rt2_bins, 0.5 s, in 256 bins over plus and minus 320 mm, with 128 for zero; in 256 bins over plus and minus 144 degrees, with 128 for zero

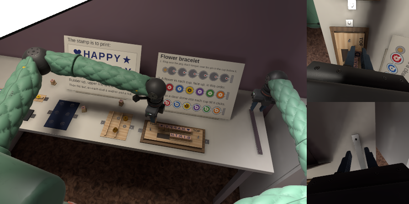R 841 -667 865, 0 0 -100, 12 -99 0, 36. L 628 -167 886, 0 0 -100, 99 -14 0, 17. Camera 58 -281 1724, 62 13 -78, 24 -97 3

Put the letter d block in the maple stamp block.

0 128 128 128 128 128 128 172 112 101 124 128 128 137 255
